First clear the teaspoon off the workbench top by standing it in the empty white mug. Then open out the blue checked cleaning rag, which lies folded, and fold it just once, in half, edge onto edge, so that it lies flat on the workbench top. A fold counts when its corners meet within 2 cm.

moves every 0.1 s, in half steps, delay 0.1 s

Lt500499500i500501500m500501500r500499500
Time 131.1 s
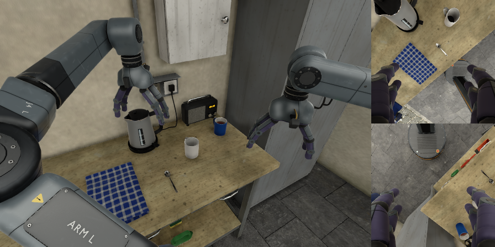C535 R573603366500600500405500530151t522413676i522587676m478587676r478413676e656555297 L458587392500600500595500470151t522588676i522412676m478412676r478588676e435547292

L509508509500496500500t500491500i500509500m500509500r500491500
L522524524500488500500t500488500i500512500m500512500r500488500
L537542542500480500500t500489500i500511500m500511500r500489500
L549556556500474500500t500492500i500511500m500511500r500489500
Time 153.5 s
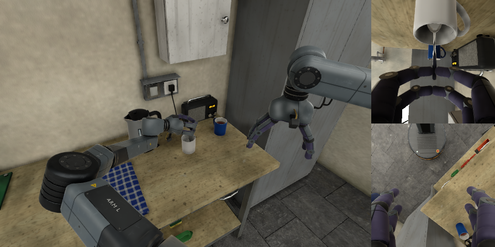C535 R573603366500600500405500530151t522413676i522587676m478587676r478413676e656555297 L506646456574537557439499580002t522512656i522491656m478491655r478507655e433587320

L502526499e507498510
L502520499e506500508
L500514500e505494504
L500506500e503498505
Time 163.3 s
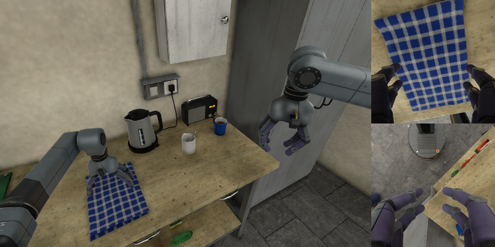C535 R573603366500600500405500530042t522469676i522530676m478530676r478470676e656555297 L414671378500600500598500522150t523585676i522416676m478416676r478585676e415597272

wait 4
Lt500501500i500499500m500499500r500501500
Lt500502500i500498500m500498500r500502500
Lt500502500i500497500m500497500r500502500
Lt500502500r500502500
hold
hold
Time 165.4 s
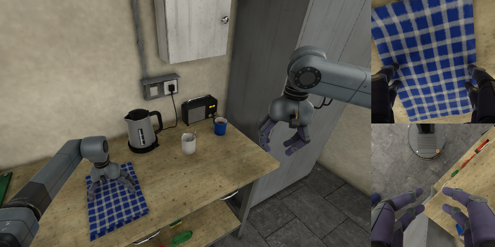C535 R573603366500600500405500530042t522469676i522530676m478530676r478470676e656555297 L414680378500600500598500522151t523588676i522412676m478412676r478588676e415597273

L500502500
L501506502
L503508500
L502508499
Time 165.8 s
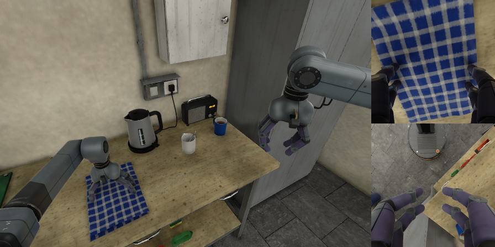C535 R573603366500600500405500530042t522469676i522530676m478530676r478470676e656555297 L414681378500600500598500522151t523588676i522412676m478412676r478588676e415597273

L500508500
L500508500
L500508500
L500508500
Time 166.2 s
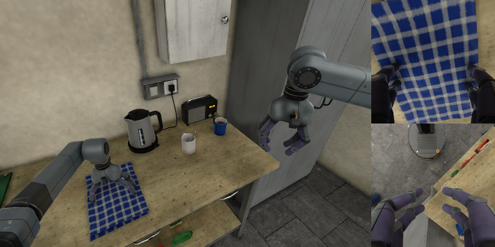C535 R573603366500600500405500530042t522469676i522530676m478530676r478470676e656555297 L414683378500600500598500522151t523588676i522412676m478412676r478588676e415597274

L499510498
L499514498t499500500
L500500500m500501501
hold
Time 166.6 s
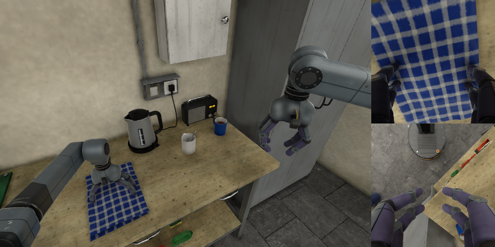C535 R574603365500600500405500530042t522469676i522530676m478530676r478470676e656555297 L414683378500600500598500522151t522588676i522412676m478412675r478588676e415597274

hold
hold
hold
Lm500502500
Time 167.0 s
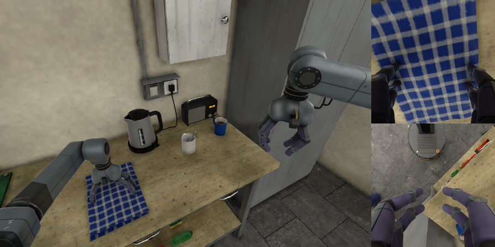C535 R574603365500600500405500530042t522469676i522530676m478530676r478470676e656555297 L414683378500600500598500522151t522588676i522412676m478412676r478588675e415597274

L500502500500496500500t501499500
L504502499500488500500
L509504499500480497500
L513502501500472497500t500499501m500502501
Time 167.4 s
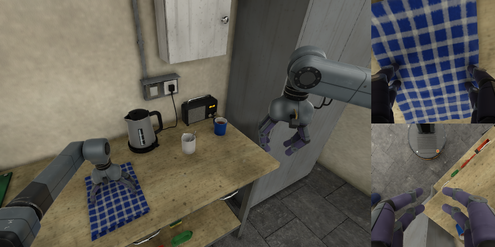C535 R573603366500600500405500530042t522469676i522530676m478530676r478470676e656555297 L415683378500600500596500530151t522587676i522412676m478412675r478588676e415596274

L516502501500466500500r500499501
L518504502500464500500
L520502503500462500500
L520502503500462500500t500501500i500501501m500503502
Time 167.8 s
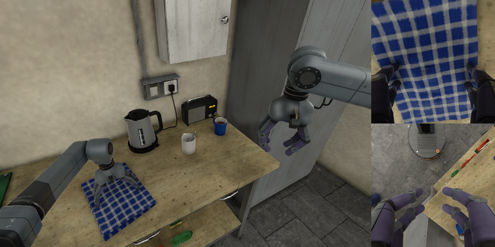C535 R573603365500600500405500530042t522469676i522530676m478530676r478470676e656555297 L419683378500600500584500554151t522587676i522412676m478412675r478588676e415596274

L521504502502464499500
L522504504502464499500
L526502506499464498500i500502500r500500499
L529502506499464498500t500500499m500505501
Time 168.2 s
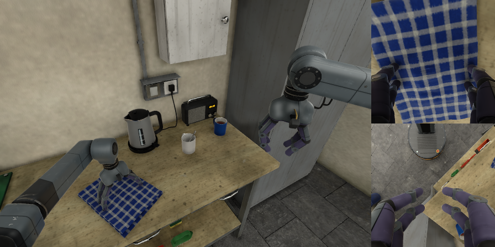C535 R573603365500600500405500530042t522469676i522530676m478530676r478470676e656555297 L424682379500600500567500574151t522588676i522412676m478411676r478587676e415595276

L533504506502464499500i500502500m500504501
L536504506502464499500m500504501r500501500
L539502507500462500500
L542502507502462499500
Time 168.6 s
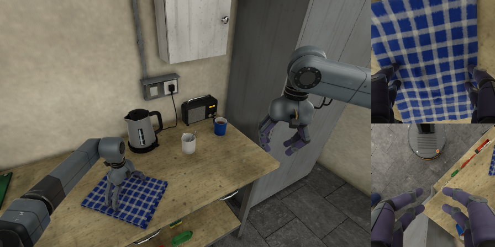C535 R573603365500600500405500530042t522469676i522530676m478530676r478470676e656555297 L430683380500600500548500588151t522588675i522413676m478412676r478588675e415595277

L545502508502464499500t500499500
L553502506502464499500
L565504505502464499500
L572502505502464499500m500503501
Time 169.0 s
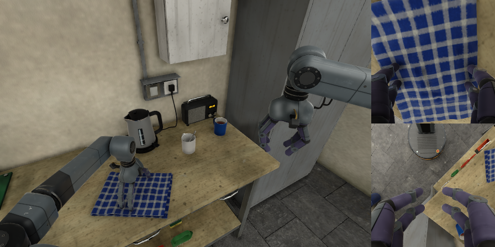C535 R573603366500600500405500530042t522469676i522530676m478530676r478470676e656555297 L440683381500600500522500598151t522587675i522413676m478413676r478588676e416595280

L578502506502466499500t500500501
L578502506503468500500r500499501
L579502510501472502500m500502501
L578504513500478500500i500500501r500499500
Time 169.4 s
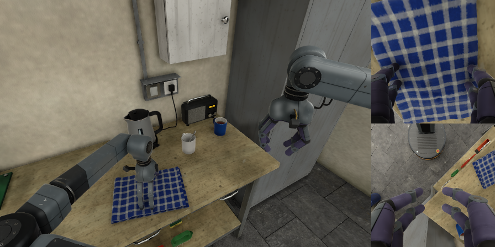C535 R573603366500600500405500530042t522469676i522530676m478530676r478470676e656555297 L457683383500600500497500600151t522588676i522413676m478413676r478588676e417596285

L578504516502482499500
L578502516502484499500
L578502516502484499500
L578504516502484499500i500501500
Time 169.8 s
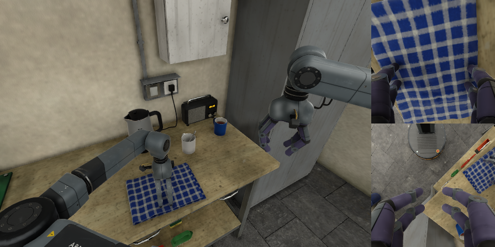C535 R573603365500600500405500530042t522469676i522530676m478530676r478470676e656555297 L473683386500600500483500599151t522587676i522412676m478413676r478587676e419597295

L570502516503484500500
L555502512501488502500m500502501
L537502508500492500500
L518502504502496499500
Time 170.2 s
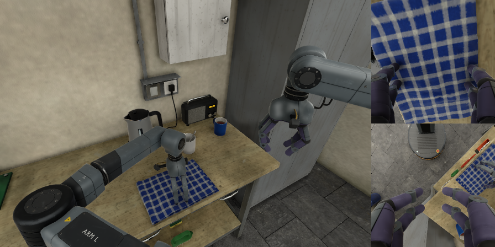C535 R574603366500600500405500530042t522469676i522530676m478530676r478470676e656555297 L487683389500600500474500596151t522588676i522413676m478413676r478587676e423600305

hold
Lt500500499
hold
R493508505498504501500 Lt500492500i500507500m500508500r500492500
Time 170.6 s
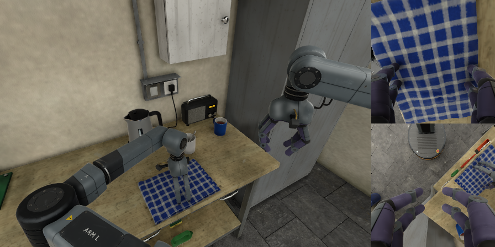C535 R573603365500600500405500530042t522469676i522530676m478530676r478470676e656555297 L488682389500600500473500596151t522588676i522413676m478413676r478587676e424600306

R480526509497512502500 L500500500t500487500i500512499m500512499r500487500
R463546517495520503500 L498498501t500487501i500511500r500488500
R447562525493530505500 L498496501t500491500i500511500m500511500r500488500
R438572530495534506500e457518533 L500492503t500495500i500512500m500512500r500488500
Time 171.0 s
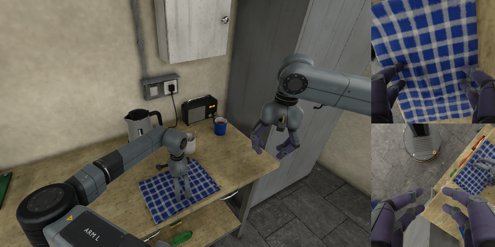C535 R567610368498600497409499541042t522469676i522530676m478530676r478470676e653557301 L488682389500600500473500596131t522575676i522424676m478424676r478575676e424600306

R436576531495536506500e454520532 L500490503t500496500i500512500m500513500r500488500
R438576527493536507500e454526532 L500490500t500495500i500511500m500512500r500488500
R438576527493536507500e455530530 L502492499t500493500i500512500m500512500r500488500
R438574530493536507500e454534528 L502488499t500492500i500512500m500513500r500488500
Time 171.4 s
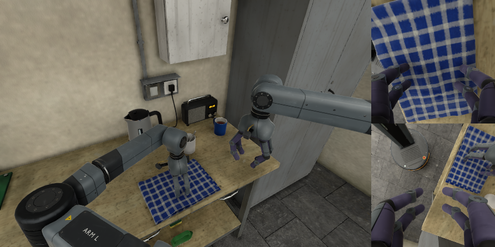C535 R551629375491599492426499567042t522469676i522530676m478530676r478470676e639564310 L488680389500600501472500596108t522567676i522439676m478440676r478559676e423600306

R438576530493536507500e454534525 L500480500t500491500i500512500m500512500r500488500
R441572527496536508500 L496466498t500491500i500512500m500512500r500488500
R449566521496536508500 L493446493t500491500i500512500m500512500r500488500
R456560514495530506500 L489434488500504500500t500491500i500512500m500512500r500488500
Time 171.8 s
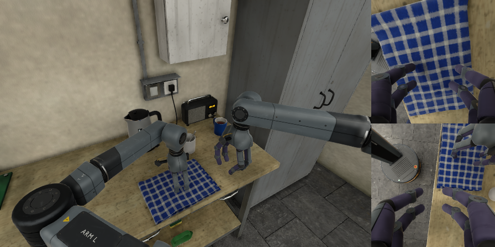C535 R538645381484598490447500585042t522469676i522530676m478530676r478470676e629572315 L487673389500600501472499596083t522556676i522454676m478455676r478545676e423599304

R461556511498516504500 L485436486501512502500t500491500i500512500m500512500r500488500
R467550509501506502500 L481448487500522503500t500489500i500512500m500512500r500488500
R475540506e479514505 L481464487500530503500t500488500i500511500m500505500r500495500
R479532505 L484472487500534503500t500488500i500505500m500505500r500495500
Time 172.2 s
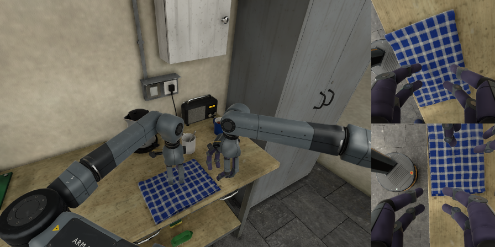C535 R531655383482598490454501589042t522469676i522530676m478530676r478470676e624577318 L484662386499600501485499599060t522545676i522466676m478467676r478533676e421597301

R482530503501500502500 L484474487501536504500t500488500i500504500m500504500r500497500
R483532500 L481474484499538506500t500496499i500507499m500506499r500493499
R483532500 L477474482499538506500t500483495i500526491m500526491r500474491
R483532500 L476474483501536504500t500495500i500499500m500501500r500499500
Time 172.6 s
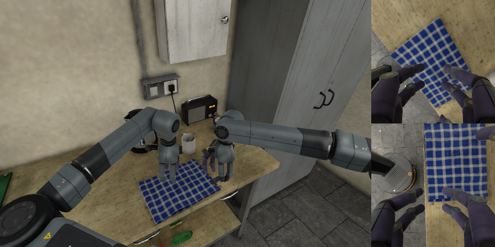C535 R526663384481598490454500589042t522469676i522530676m478530676r478470676e619582319 L479655382496600502517498599035t522531675i522478674m478476674r478523674e419596295

R483530500 L473474480500536503500t500489498i500511497m500512497r500488497
R484528499 L473474480500536503500t500504502i500486504m500487504r500514504
R486526500e482510503 L474474481501536504500e494504467
R486524500e483506500 L477476482501534504500t500505502
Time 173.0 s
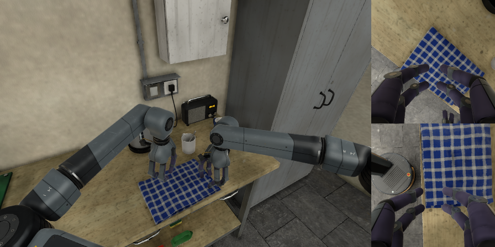C535 R522670384481598490454500589042t522469676i522530676m478530676r478470676e615585320 L472649378494600504544499590031t522527675i522476675m478476675r478524675e417595288

R490522500 L480478485500530503500r500505501
R492518499 L484484487500522503500
R493512500 L490490490500516503500
R496506501 L494492495500510500500
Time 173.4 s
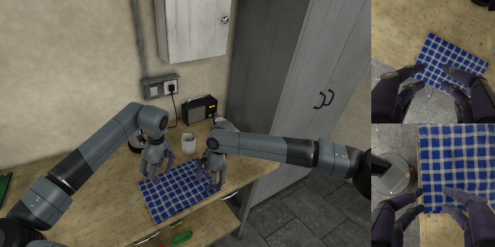C535 R520673384481598490454500589042t522469676i522530676m478530676r478470676e613587320 L469646376493600506559499581038t522529676i522472676m478472675r478528676e416595284

R500502500
hold
hold
hold
hold
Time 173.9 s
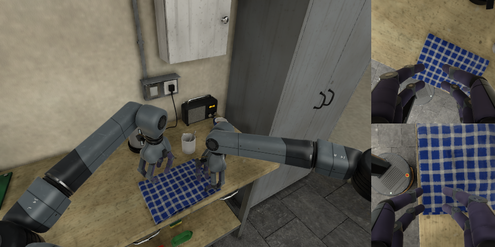C535 R520674384481598490454500589042t522469676i522530676m478530676r478470676e612587320 L468645375494600506561499579038t522529676i522472676m478472675r478528676e416595283

R500502500
R501506502
R501510502
R501510502
R501510502
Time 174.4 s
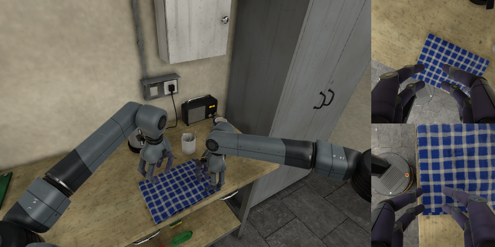C535 R520676384481598490454500589042t522469676i522530676m478530676r478470676e612588320 L468645375494600506561499579038t522529676i522472676m478472675r478528676e416595283

R501512502
R501512502
R501510502
R500508500
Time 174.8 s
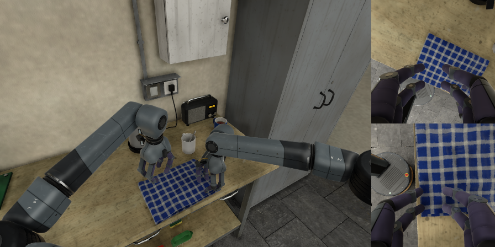C535 R520678385481598490454500589042t522469676i522530676m478530676r478470676e611590320 L468645375494600506561499579038t522529676i522472676m478472675r478528676e416595283

R500508500
R500508500
R502508499
R502510499
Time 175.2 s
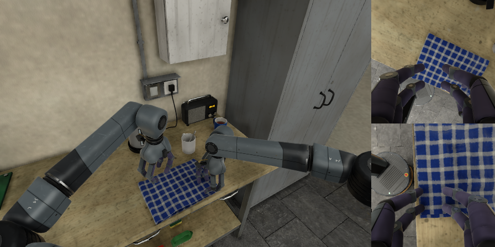C535 R520680385481598490454500589042t522469676i522530676m478530676r478470676e611591320 L468645375494600506561499579038t522529676i522472676m478472675r478528676e416595283

R500510500
R500508500
R500500500
hold
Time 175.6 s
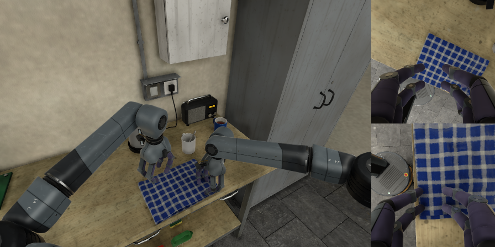C535 R520681385481598490454500589042t522469676i522530676m478530676r478470676e611592320 L468645375494600506561499579038t522529676i522472676m478472675r478528676e416595283

hold
hold
Rm500501500
hold
Rt500505500i500495500m500495500r500505500
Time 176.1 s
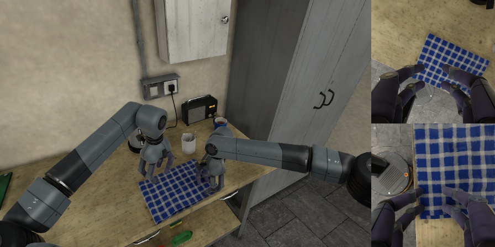C535 R520681385481598490454500589042t522469676i522530676m478530676r478469676e611592320 L468645375494600506561499579038t522529676i522472676m478472675r478528676e416595283

hold
Ri500494500r500505500
Rt500505500i500494500m500495500r500505500
Ri500494500m500495500r500505500
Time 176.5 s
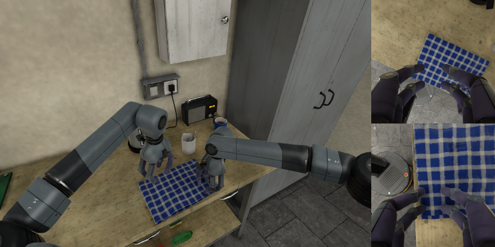C535 R520681385481598490454500589031t522474676i522524676m478526676r478474676e611592320 L468645375494600506561499579038t522529676i522472676m478472675r478528676e416595283

Rt500505500i500494500m500495500r500505500
Rt500505500i500494500m500494500r500505500
Ri500494500m500494500r500506500
Rt500504500i500494500m500494500r500506500
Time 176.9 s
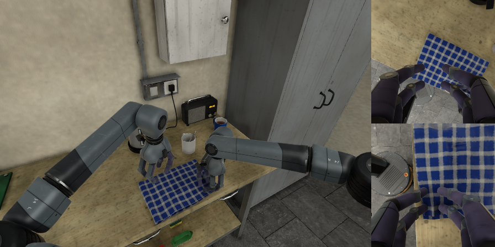C535 R520681385481598490454500589019t522480676i522518676m478521676r478478676e611592320 L468645375494600506561499579038t522529676i522472676m478472675r478528676e416595283

Rt500504501i500494500m500494500r500506500
Rt500504500i500494499m500494499r500506499
Rt500505500i500494499m500494499r500507499
Rt500506500i500495500m500494500
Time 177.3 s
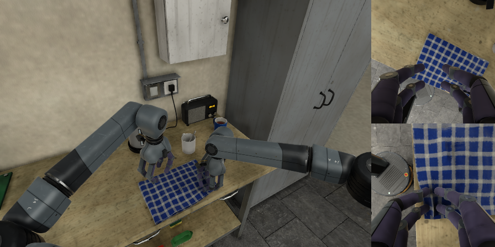C535 R520681385482598490454500589007t522485676i522512676m478515676r478483676e611591320 L468645375494600506561499579038t522529676i522472676m478472675r478528676e416595283

Rt500505500i500495500m500495500r500506500
Rt500505500i500496500m500495500r500505500
Rt500506500i500495500m500493499r500505500
Ri500495500r500506500
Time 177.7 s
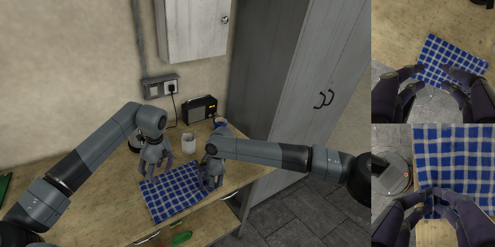C535 R520681385482598490454500589000t522491677i522507677m478511677r478488677e611591320 L468645375494600506561499579038t522529676i522472676m478472675r478528676e416595283

Rt500507499i500494499m500493499r500506499
Rm500496499r500507499
Rt500511495i500485493m500486494r500514494
Rt500523487i500467481m500468482r500532482
Rt500534478i500453466m500454468r500546468
Rt500535477i500450463m500452465r500548466
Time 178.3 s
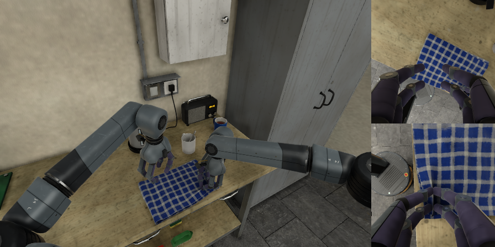C535 R520681385482598490454500589000t522495676i522507677m478509677r478490677e611591320 L468645375494600506561499579038t522529676i522472676m478472675r478528676e416595283

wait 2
R500500500 L500498500
R500492500e502490499 L500490500e500490500
R500478500e500476500 L500476500e500476500
R502462499e503464500 L502462499e500464500
R502450499e503456500 L502450499e501458502
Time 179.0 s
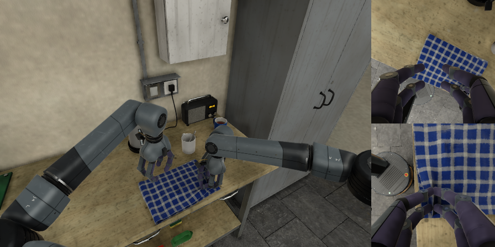C535 R520677385481598490454500589000t522495676i522507677m478509677r478490677e611587320 L468641375494600506561499579038t522529676i522472676m478472675r478528676e416590283

R502446499e502452499 L502446499e498454501
R500452500e500456500 L502454499e500458500
R500458500e500458500 L500460500e500458500
R500458500e500456500 L500456500e500456500
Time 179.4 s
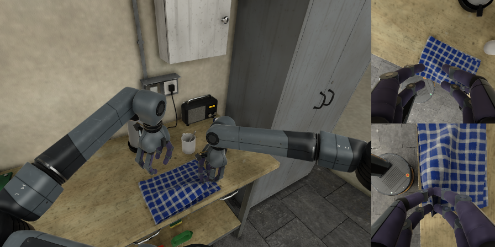C535 R520667385481598490454500589000t522495676i522507677m478509677r478490677e611579320 L468632375494600506561499579038t522529676i522472676m478472675r478528676e416583283

R502456499e500456500 L500456500e500456500
R502460499e500460500 L502460499e500460500
R502466499e500464500 L502466499e500462500
R500476500e497468500 L501474502e499462498
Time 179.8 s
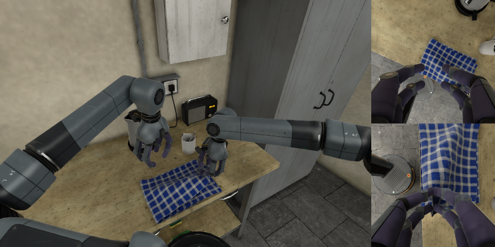C535 R520658385481598490454500589000t522495676i522507677m478509677r478490677e611569320 L468622375494600506561499579038t522529676i522472676m478472675r478528676e416574283

R500490500 L500490500
hold
hold
R500496500
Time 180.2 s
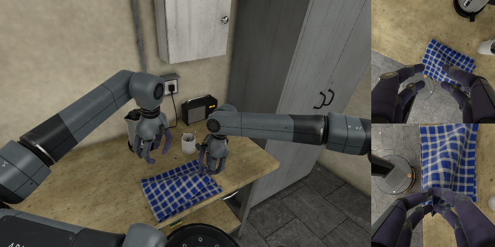C535 R520655385481598490454500589000t522495676i522507677m478509677r478490677e611565320 L468619375494600506561499579038t522529676i522472676m478472675r478528676e416569283

hold
hold
hold
hold
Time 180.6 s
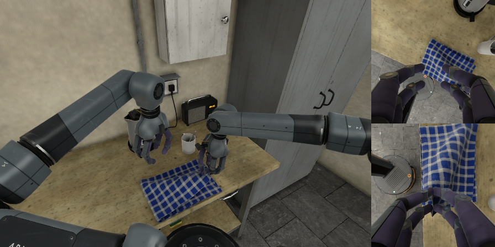C535 R520655385481598490454500589000t522495676i522507677m478509677r478490677e611565320 L468619375494600506561499579038t522529676i522472676m478472675r478528676e416569283

hold
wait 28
R505478507 L509500489501500502500t500498500i500501500m500501500r500499500
R509454513 L520500476502502503500t500495499i500506499m500506499r500494499
R514430520 L530500466502502503500t500498500i500502500m500502500r500498500
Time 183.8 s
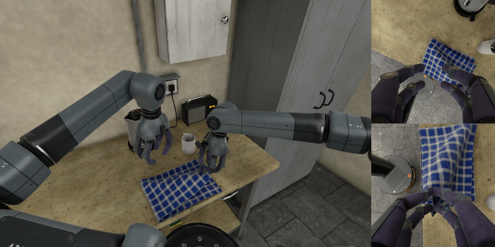C535 R521650386481598490454500589000t522495676i522507677m478509677r478490677e612564320 L470619373493600507561499579035t522527676i522473676m478473675r478527676e416569282

R513416522e499468496 L537500459503502505500t500501500i500500501m500500501r500500501
R516410526e495462493 L539500455503502505500r500502501
R516410526503500500500e498462494 L539500455503502505500i500498500
R515412524506500501500e504462492 L538502456503502505500m500499500r500501500
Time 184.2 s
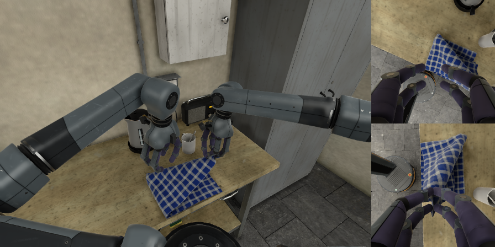C535 R524631392481598491454499589000t522495676i522507677m478509677r478490677e611556319 L478619364489599510563499578035t522528676i522473676m478473676r478527676e415568279

R517410524507500503500e510466493 L542504458502504506500
R519408523508500504500e513462491 L545506460502504506500
R522410521508500504500 L547510466503502505500
R521410519511500505500 L546514472505504507500
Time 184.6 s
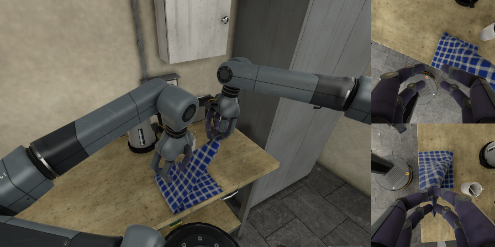C535 R528611397478598497454492588000t522495676i522507677m478509677r478490677e614548317 L488621355485598513564500577036t522528676i522472676m478473676r478527676e416568280

R522412521512500506500 L548518478507506507500
R522412521512500506500e518462487 L550524484509508509500
R523412518513500505500 L552526490510510510500
R523410518513500505500 L551528496511510509500
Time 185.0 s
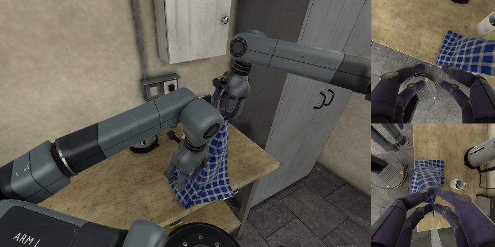C535 R532593402475597506455483587000t522495676i522507677m478509677r478490677e618542316 L497625352480596519568500573036t522528676i522472676m478473676r478527676e417568287

R523410518513500505500 L550530499511510509500
R523410515515500504500e516464484 L550532501510508510500
R520410515516500506500e514462482 L548532502510508510500
R519410513516500506500e514468482 L548532502511510509500
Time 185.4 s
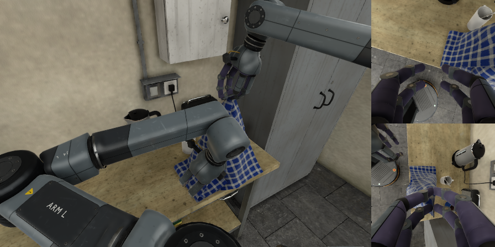C535 R537573406471594516455472585000t522495676i522507677m478509677r478490677e622535312 L508632352474592529573499569036t522528676i522472676m478473676r478527676e422571303

R520408511516500506500e513470484 L550532501511510509500
R517406507516500506500e515470480 L549532500511508509500e546516572
R516408506519500506500e516470481 L548532502511508509500
R515408504519500506500e518472480 L548532502511508509500
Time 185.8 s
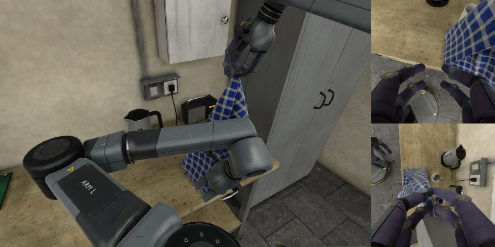C535 R541552408467590528457459580000t522495676i522507677m478509677r478490676e625527308 L518639353469587538577499563036t522528676i522472676m478473676r478527676e431575319

R514410502519500506500e515472480 L547532501509508509500
R508428501516500506500 L537524501507508507500
R506448501511500505500 L527516500506506505500
R503472500507500503500 L513508501
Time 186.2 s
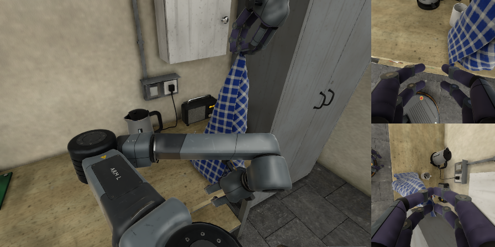C535 R543535410463584539459447574000t522495676i522507677m478509677r478490676e628522304 L528645354466582546581500559036t522528676i522472676m478473676r478527676e443580332

L503504500
hold
hold
hold
